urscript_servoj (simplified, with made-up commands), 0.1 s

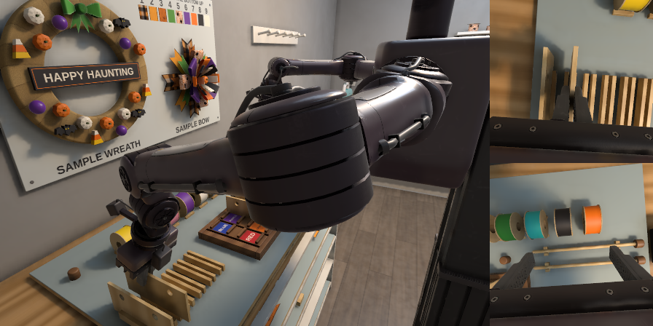R joints 95 54 -91 91 -75 -10 -55, 604 -291 215, 37 0 -93, 0 -100 0, 110. L joints 100 82 -118 103 -53 -9 -72, 490 431 99, 34 0 -94, 0 -100 0, 5. Torso joints 812. Base. Camera 72 709 527, 47 -80 -37, -87 -50 -3
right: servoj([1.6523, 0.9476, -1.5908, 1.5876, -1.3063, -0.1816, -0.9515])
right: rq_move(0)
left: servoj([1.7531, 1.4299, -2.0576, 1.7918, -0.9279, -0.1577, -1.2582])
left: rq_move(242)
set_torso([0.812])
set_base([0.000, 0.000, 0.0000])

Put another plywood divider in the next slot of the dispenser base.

right: servoj([1.6520, 0.9477, -1.5910, 1.5863, -1.3057, -0.1813, -0.9525])
left: servoj([1.7981, 1.4226, -1.9968, 1.8713, -1.0450, -0.1715, -1.1687])
left: rq_move(255)
set_base([0.000, 0.000, -0.0003])
